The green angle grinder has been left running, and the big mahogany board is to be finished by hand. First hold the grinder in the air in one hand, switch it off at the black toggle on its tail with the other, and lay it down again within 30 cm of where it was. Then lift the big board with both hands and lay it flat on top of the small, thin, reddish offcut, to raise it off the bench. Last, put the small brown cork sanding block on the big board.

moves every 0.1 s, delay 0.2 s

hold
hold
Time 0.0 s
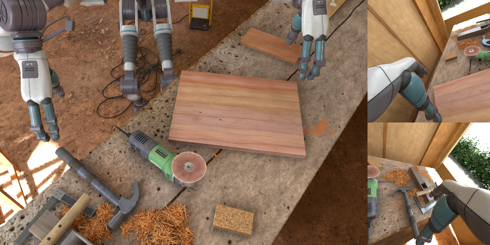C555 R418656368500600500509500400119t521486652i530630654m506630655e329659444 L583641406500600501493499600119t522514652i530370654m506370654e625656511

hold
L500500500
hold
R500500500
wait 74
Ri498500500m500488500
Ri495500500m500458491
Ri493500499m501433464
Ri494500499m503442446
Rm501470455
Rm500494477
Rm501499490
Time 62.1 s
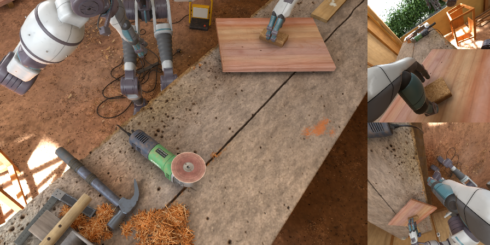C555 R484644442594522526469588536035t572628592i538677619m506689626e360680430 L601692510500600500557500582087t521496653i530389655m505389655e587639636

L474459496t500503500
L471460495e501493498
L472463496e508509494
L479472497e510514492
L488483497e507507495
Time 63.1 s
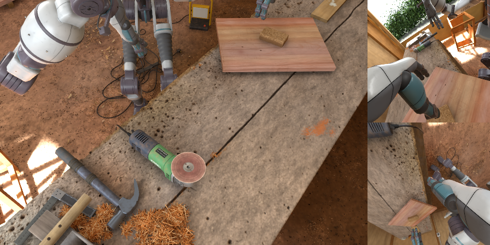C555 R484644442594522526469588536035t572628592i538677619m506689626e360680430 L585666507500600500557500582100t521502653i530382655m505382655e590639634

hold
hold
hold
hold
hold
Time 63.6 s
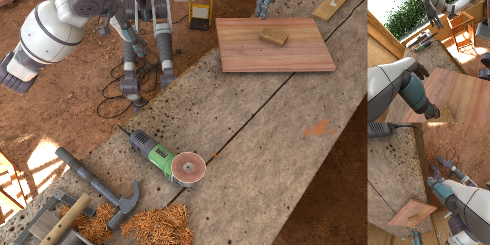C555 R484644442594522526469588536035t572628592i538677619m506689626e360680430 L585666507500600500557500582100t521502653i530382655m505382655e590639634

hold
hold
hold
hold
hold
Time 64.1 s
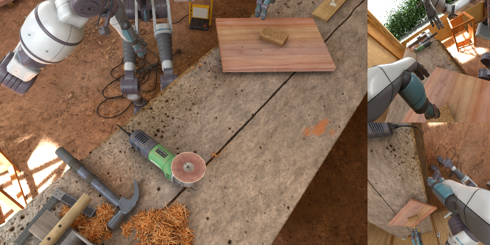C555 R484644442594522526469588536035t572628592i538677619m506689626e360680430 L585666507500600500557500582100t521502653i530382655m505382655e590639634

done
